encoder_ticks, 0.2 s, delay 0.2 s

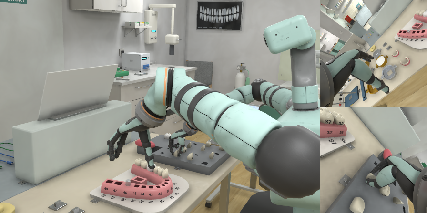R joints 85 71 -85 111 69 -67 94, 552 -227 48, 0 0 -100, 100 -2 0, 8, tips 13 25 104, 13 54 105, 5 36 62. L joints 100 131 -68 137 124 -78 56, 348 371 267, 0 0 -100, -100 0 0, 81, tips 13 10 103, 18 -89 104, 3 -90 105. Torso joints 218. Base. Camera -63 947 556, 50 -84 -23, -86 -52 2
3011,2855,1076,3311,2838,1282,3123,8,13,25,104,13,54,105,5,36,62,3181,3539,1277,3610,3458,1163,2691,81,13,10,103,18,-89,104,3,-90,105,218,0,0,2048

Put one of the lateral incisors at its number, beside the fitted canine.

3025,2864,1081,3319,2860,1272,3117,0,14,36,102,15,43,102,5,36,60,3181,3539,1277,3610,3459,1164,2690,81,13,10,103,18,-89,104,3,-90,105,218,0,0,2048
